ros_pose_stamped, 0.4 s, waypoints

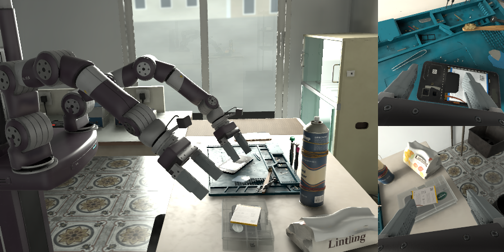R 594 -391 146, 74 -24 -62, -31 -95 0, 94. L 703 87 33, 54 -33 -77, -52 -85 0, 85. Camera 616 -1124 496, -8 96 -28, 100 7 -4
right_pose: {position: {x: 0.5941, y: -0.3914, z: 0.1460}, orientation: {x: 0.890, y: -0.143, z: 0.428, w: 0.068}}
right_gripper: {position: 0.0940}
left_pose: {position: {x: 0.7031, y: 0.0865, z: 0.0330}, orientation: {x: 0.906, y: -0.254, z: 0.325, w: 0.091}}
left_gripper: {position: 0.0846}

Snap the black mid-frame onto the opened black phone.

right_pose: {position: {x: 0.5943, y: -0.3914, z: 0.1458}, orientation: {x: 0.890, y: -0.144, z: 0.428, w: 0.068}}
left_pose: {position: {x: 0.7028, y: 0.0862, z: 0.0267}, orientation: {x: 0.907, y: -0.254, z: 0.325, w: 0.091}}
